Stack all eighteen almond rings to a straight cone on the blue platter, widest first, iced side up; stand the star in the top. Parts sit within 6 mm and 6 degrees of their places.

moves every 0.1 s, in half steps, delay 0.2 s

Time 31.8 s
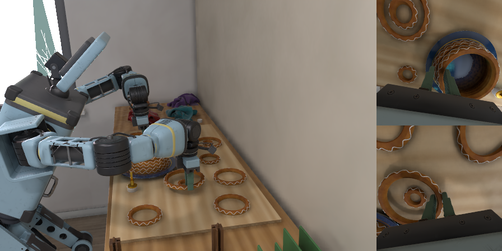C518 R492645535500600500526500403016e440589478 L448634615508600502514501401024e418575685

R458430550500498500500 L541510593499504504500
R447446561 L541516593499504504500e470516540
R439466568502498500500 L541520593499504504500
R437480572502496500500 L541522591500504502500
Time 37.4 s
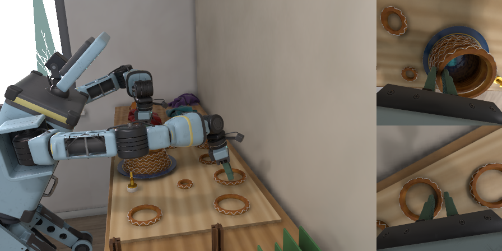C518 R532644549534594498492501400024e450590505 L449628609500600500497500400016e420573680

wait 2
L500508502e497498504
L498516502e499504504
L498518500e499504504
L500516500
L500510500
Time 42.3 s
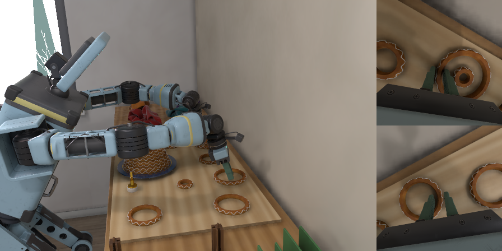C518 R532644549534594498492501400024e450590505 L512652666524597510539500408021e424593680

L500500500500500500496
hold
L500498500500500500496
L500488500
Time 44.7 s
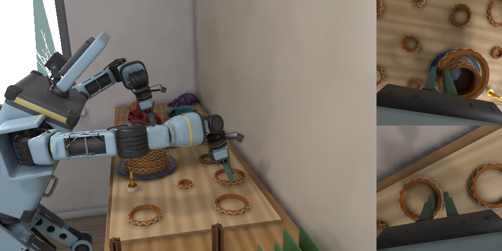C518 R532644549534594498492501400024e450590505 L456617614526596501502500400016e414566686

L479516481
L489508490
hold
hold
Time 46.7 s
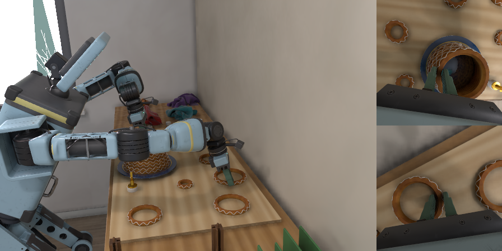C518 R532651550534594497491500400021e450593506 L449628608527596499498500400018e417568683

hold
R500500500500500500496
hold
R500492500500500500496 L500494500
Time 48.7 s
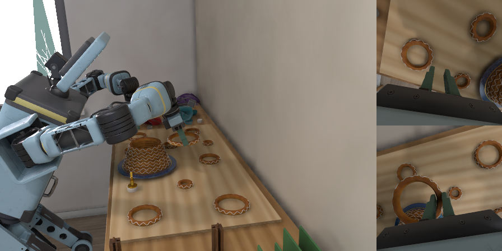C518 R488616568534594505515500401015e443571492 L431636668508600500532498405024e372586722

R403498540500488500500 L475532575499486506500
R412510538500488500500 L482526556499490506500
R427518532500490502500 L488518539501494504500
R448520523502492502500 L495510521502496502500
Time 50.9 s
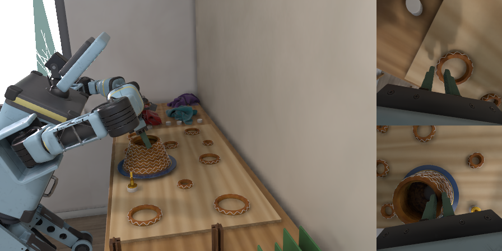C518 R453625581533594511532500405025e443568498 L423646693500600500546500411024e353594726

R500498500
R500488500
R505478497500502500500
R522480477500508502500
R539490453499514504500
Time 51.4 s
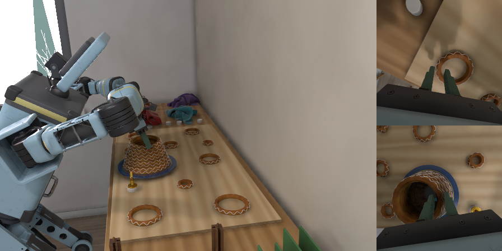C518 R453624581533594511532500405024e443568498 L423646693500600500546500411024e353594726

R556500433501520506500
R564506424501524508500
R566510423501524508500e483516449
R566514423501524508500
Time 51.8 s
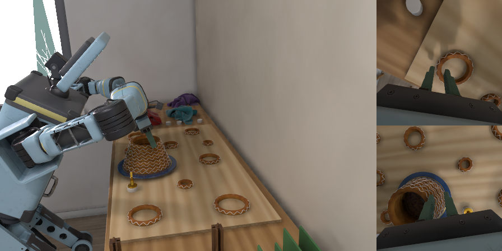C518 R463621570530595508520501402024e441570487 L423646693500600500546500411024e353594726

R568516423499524506500
R566520423499524506500
R566522425501524506500
R566524425501524506500
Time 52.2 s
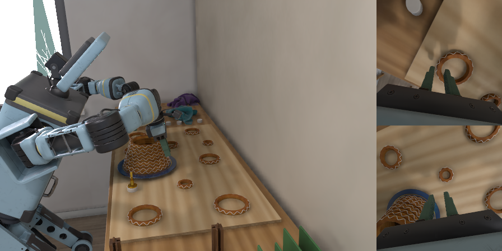C518 R475624556526596504504503400024e438574479 L423646693500600500546500411024e353594726

R564526424499524508500e494514485
R563526426499524508500
R565526429501524506500
R563530426501526506500
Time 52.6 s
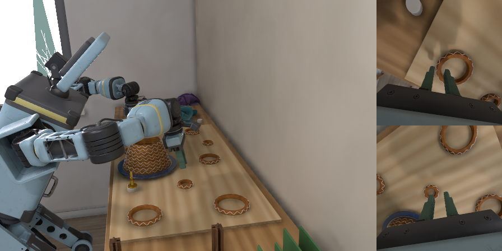C518 R492629537520598499484503401024e436579474 L423646693500600500546500411024e353594726

R563530426499526506500
R563532426499524506500
R563534428501524506500
R561534430501524506500
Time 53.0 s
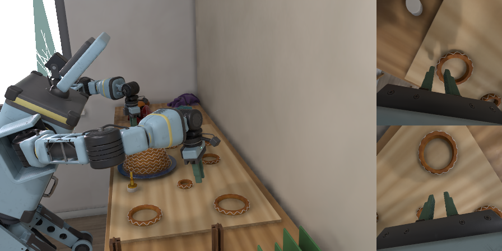C518 R506636521514599497465502406024e438584475 L423646693500600500546500411024e353594726

R553532439499520506500
R541526454499516504500
R529518468500512502500
R519512481
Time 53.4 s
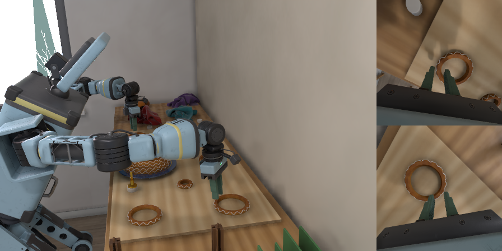C518 R518643507508600496451500413024e442588481 L423646693500600500546500411024e353594726

R509506491498502500500
hold
hold
hold
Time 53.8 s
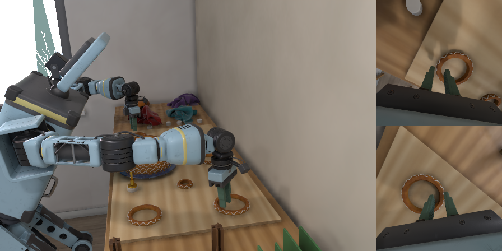C518 R521645503507600495447500415024e443590483 L423646693500600500546500411024e353594726

hold
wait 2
R499514496502500500500
R497526492
R497530493
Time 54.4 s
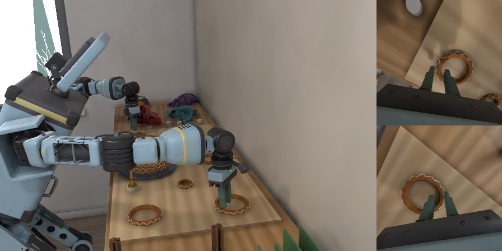C518 R521645504507600495447500415024e443590483 L423646693500600500546500411024e353594726

R498524498500502500497
R500516500
R500508500
hold
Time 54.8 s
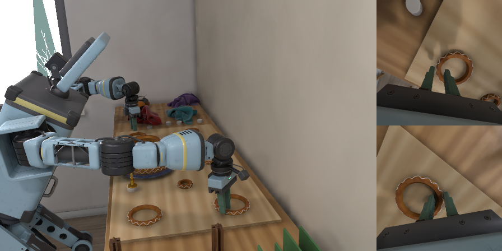C518 R521651502507600496446500416023e443592482 L423646693500600500546500411024e353594726

hold
R500500500500500500496
hold
R500500500500500500496
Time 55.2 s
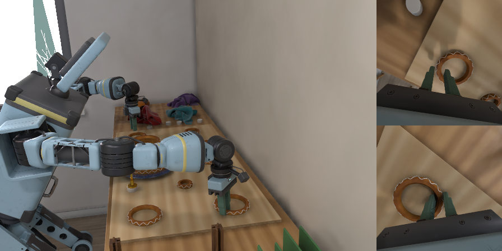C518 R521652502507600496446500416017e443593482 L423646693500600500546500411024e353594726

hold
R500498500500500500496
R502486500
R500474502500498500496
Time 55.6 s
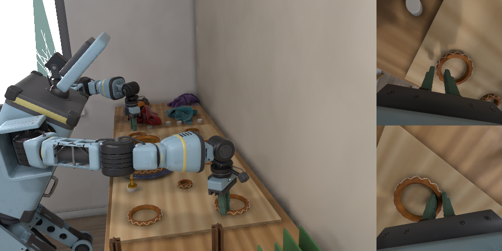C518 R521652502507600496446500416015e443593482 L423646693500600500546500411024e353594726

R485464518500494500500e492476489
R466460537500490500500e485466478
R451454557500486500505e482470473 L498500500
R441450568502482500500e481472475
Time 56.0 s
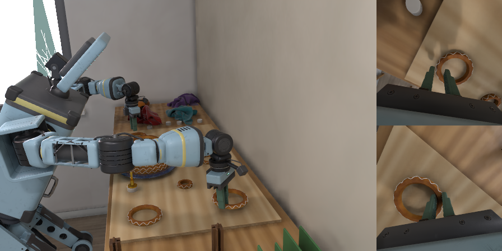C518 R518645506508600496450500413015e442588480 L423646693500600500546500411024e353594726

R437448574502480500500e485470482
R434448575502480500500
R434450575500480502500
R434450575500480502500
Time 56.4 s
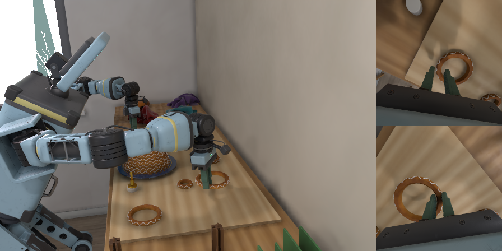C518 R506635519509600497461500408015e439583476 L423646693500600500546500411024e353594726

R436452578502480500500
R434456577502480502500
R434458577500480502500
R432460579500480500500e506468529
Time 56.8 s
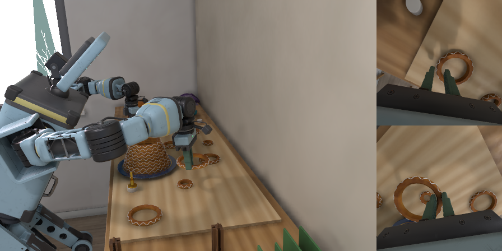C518 R490624537509600498477500403015e438577477 L423646693500600500546500411024e353594726

R431464581502480500500e506468531
R430468581502482502500e507470535
R431474581502482502500
R429482583500480500500
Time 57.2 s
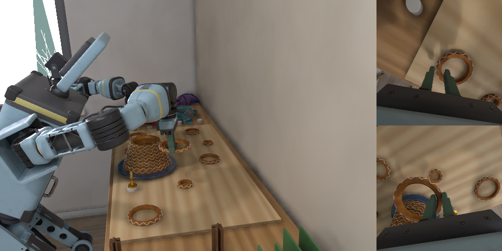C518 R475616555509600499491500400015e439570484 L422646693500600500546500411024e353594726

R427492582500478500500
R430500581502480500500
R439510570502484500500
R451518556502486500500
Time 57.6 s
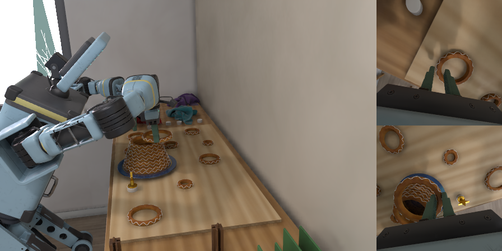C518 R459614572509600500506500400015e442566495 L423646693500600500546500411024e353594726

R466518537500490502500
R480512523500494502500
R490506511
R497502504
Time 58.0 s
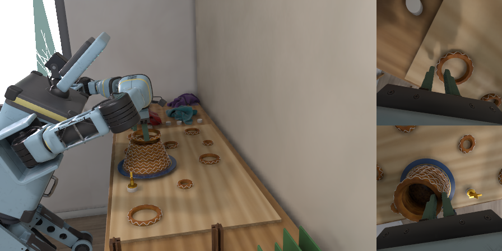C518 R451617581508600501514500401015e444566503 L423646693500600500546500411024e353594726

hold
hold
R500500500
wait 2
R498508500
R496518499
R498520500
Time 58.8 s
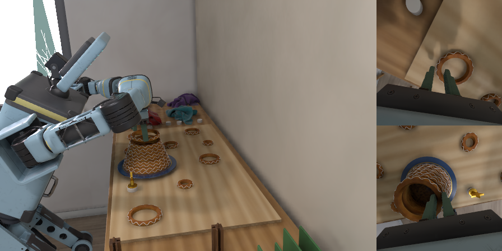C518 R451618581508600501514500401015e444567503 L423646693500600500546500411024e353594726

R500516500
R500510500
R500504500500500500510
R500502500500500500509
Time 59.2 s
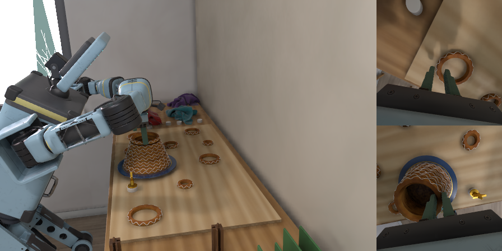C518 R450621581508600501514500401015e445568503 L423646693500600500546500411024e353594726

hold
hold
R500496500
R500486500e494486497
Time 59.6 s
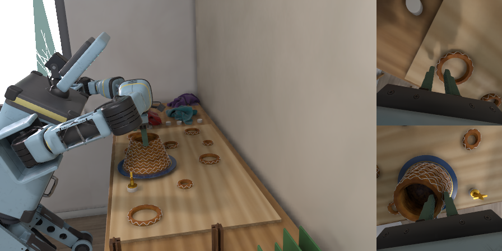C518 R450622581508600501514500401024e445569503 L423646693500600500546500411024e353594726

R501478494
R500482470500502500500
R501490439500506500500
R503500413502508502500
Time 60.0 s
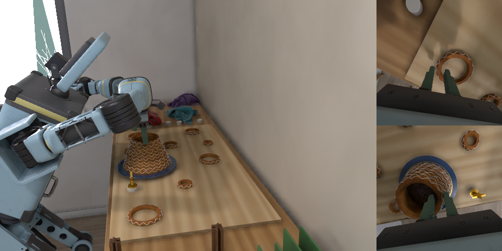C518 R450619580508600501514500401024e443566500 L422646693500600500546500411024e353594726

R502508401502510502500
R503516397499510504500
R503520399497510504500e460522411
R503526399497510504500e454524412
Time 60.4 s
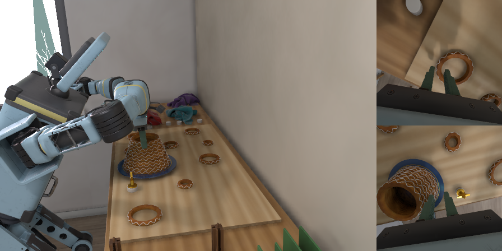C518 R451620561507600502508501400024e438571481 L423646693500600500546500411024e353594726

R502528401500510502500
R502530401500510502500
R502532401500512502500
R502534403497512504500
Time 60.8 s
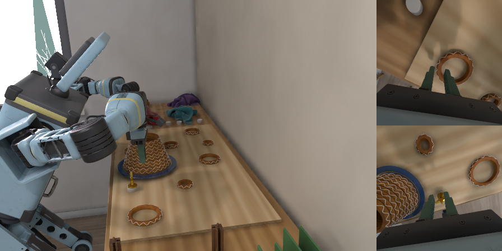C518 R452625540505600501500501400024e427578462 L423646693500600500546500411024e353594726

R502536403497510504500
R504536406500510502500
R504538406500510502500
R502540403500510502500
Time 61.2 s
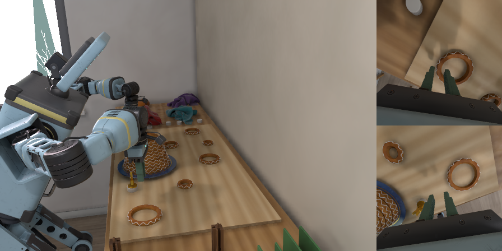C518 R453633519503600501492501400024e413586449 L423646693500600500546500411024e353594726

R501542409499510504500
R501538421498508502500
R501530436498506502500
R500522456500506502500
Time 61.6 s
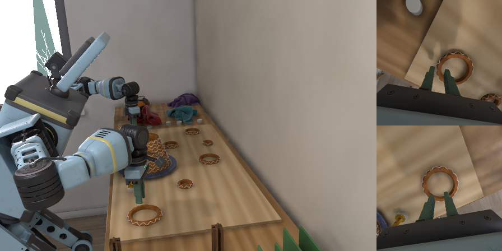C518 R453641499501600501485501401024e399593441 L422646693500600500546500411024e353594726

R502514472
R502506486
R501502496
hold
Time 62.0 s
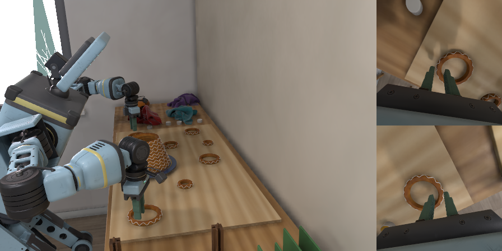C518 R454645491500600501482501402024e395595439 L423646693500600500546500411024e353594726

hold
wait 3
R500514502498502500500
R500528502
R500532502
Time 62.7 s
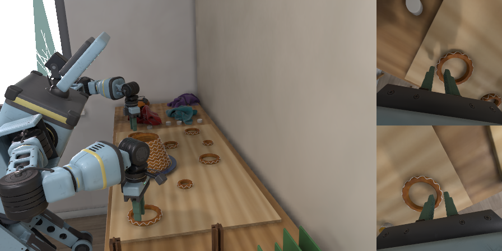C518 R454647490500600500481500402024e395595439 L423646693500600500546500411024e353594726

R500526500500500500497
R500516500
hold
R500502500
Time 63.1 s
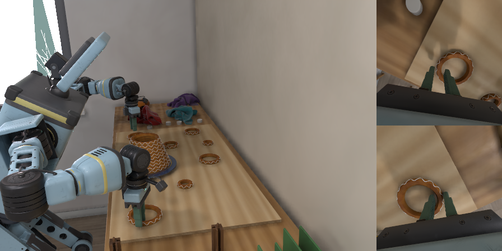C518 R454652490500600500481500402021e395596439 L423646693500600500546500411024e353594726

R500500500500500500496
hold
R500500500500500500496
hold
